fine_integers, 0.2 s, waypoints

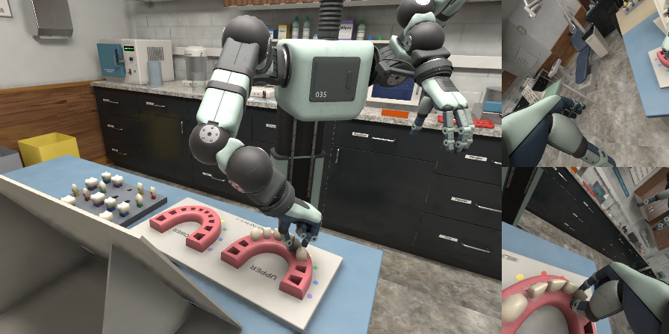R 513 -227 49, 0 5 -100, -16 99 5, 8, tips 13 24 104, 13 53 105, 5 38 53, -9 36 47. L 472 46 230, 0 0 -100, -100 0 0, 81, tips 13 10 103, 18 -89 104, 3 -89 105, -11 -90 102. Base. Camera 933 -408 395, -90 19 -39, 20 98 2
51265,-22662,4932,-2578,31244,748,847,1299,2403,10390,1290,5251,10521,542,3770,5289,-857,3578,4719,47173,4561,22978,22211,-22214,-42,8060,1261,1027,10332,1775,-8898,10428,337,-8947,10526,-1056,-9014,10208,0,0,0

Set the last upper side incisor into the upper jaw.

51281,-22678,4990,-2577,31243,754,2086,1303,1608,10388,1292,6177,10521,543,3610,5803,-856,3469,5133,47141,4510,22995,22207,-22212,-34,8060,1259,1027,10332,1776,-8897,10428,337,-8946,10526,-1057,-9014,10208,-17,-1,-1
